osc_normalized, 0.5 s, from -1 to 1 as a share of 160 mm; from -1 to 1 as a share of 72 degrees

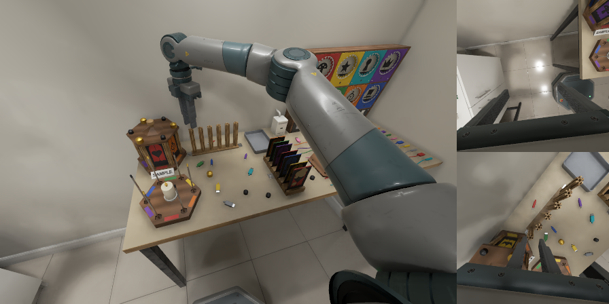R 719 -28 175, 0 0 -100, -85 -52 0, 31. L 458 536 296, 0 0 -100, 0 -100 0, 128. Base. Head -16 42. Camera 136 -21 527, 71 -21 -67, -27 -96 0

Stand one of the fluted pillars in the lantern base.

[0.041, 0.010, -0.018, -0.001, 0.001, -0.007, 0.52, -0.002, 0.000, 0.001, 0.000, 0.000, 0.000, -1.00, 0.000, 0.000, 0.000, 0.000, 0.000]
